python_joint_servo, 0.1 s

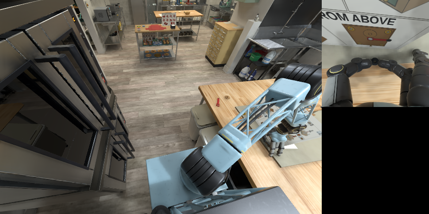R joints 66 54 -22 94 28 31 89, 160 -733 925, -4 -10 -99, -98 19 2, 14, tips 0 -21 157, 30 106 171, 0 17 159, -30 108 170. Torso joints 645. Base. Camera 15 186 1791, 62 -14 -77, -22 -98 0
arm.servo_j([1.150, 0.948, -0.378, 1.639, 0.482, 0.548, 1.561])
arm.gripper.move(0.014)
arm.move_thumb(0.000, -0.021, 0.157)
arm.move_index(0.030, 0.106, 0.171)
arm.move_middle(0.000, 0.017, 0.159)
arm.move_ring(-0.030, 0.108, 0.170)
torso.move(0.645)
base.move(0.000, 0.000, 0.000)

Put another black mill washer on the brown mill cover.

arm.servo_j([1.142, 0.916, -0.388, 1.658, 0.477, 0.563, 1.562])
arm.gripper.move(0.000)
arm.move_thumb(0.000, -0.019, 0.156)
arm.move_index(0.030, 0.101, 0.173)
arm.move_middle(0.000, 0.013, 0.158)
arm.move_ring(-0.030, 0.105, 0.172)
